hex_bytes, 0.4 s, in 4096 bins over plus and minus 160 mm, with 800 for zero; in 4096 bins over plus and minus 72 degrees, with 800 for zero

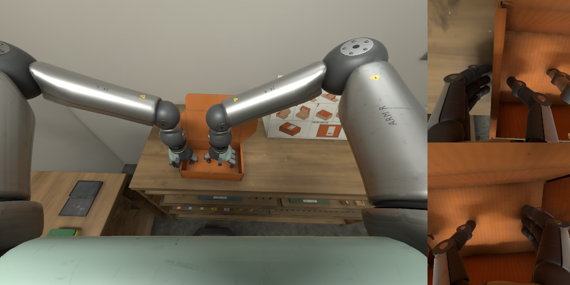R 31 574 328, 4 99 16, 100 -4 -5, 84, tips 0 -52 145, 23 50 147, 0 50 147, -23 51 146. L -126 566 319, 0 99 14, 100 1 -6, 29, tips 0 24 145, 23 -23 146, 0 -23 146, -23 -23 146. Base. Head 0 53. Camera 596, 0 80 60, 100 0 0

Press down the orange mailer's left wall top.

8008008008008008005888008008008008008008008008008007F080B85680E5D07FC798800C41800800800800800800800800800800800800800800800800800
